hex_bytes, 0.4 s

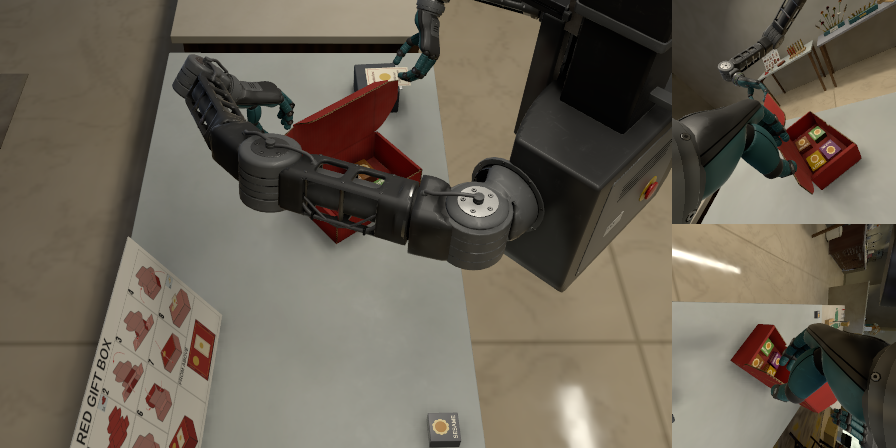R 165 1169 1445, -66 74 -10, 42 27 -87, 33, tips 15 23 124, 21 71 125, 4 71 125, -12 72 122. L -119 1126 1195, 20 98 6, -86 21 -46, 33, tips 15 -23 125, 21 -71 126, 4 -71 126, -13 -72 121. Base. Camera 1416, 1 77 64, 100 -1 0

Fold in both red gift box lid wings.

800800800800800800A7F8008008008008008008008008008008008007918B48CE6544B5FD7A74800800800800800800800800800800800800800800800
